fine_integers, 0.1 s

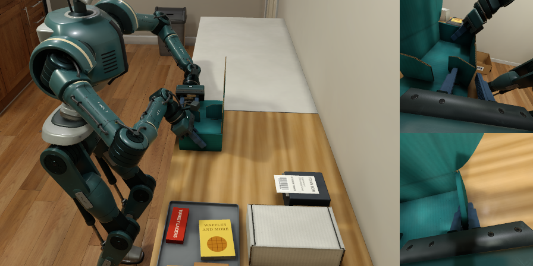R 432 -75 892, 64 5 -77, 8 -100 0, 9. L 347 125 895, 9 -93 -35, -100 -9 -2, 41. Base. Camera 607 -1213 1673, -13 83 -54, 99 16 0
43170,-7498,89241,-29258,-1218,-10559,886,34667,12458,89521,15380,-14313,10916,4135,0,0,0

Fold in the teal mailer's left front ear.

43209,-7515,89249,-29252,-1149,-10619,42,34536,11061,89523,15398,-14292,10867,2910,-13,-4,-1
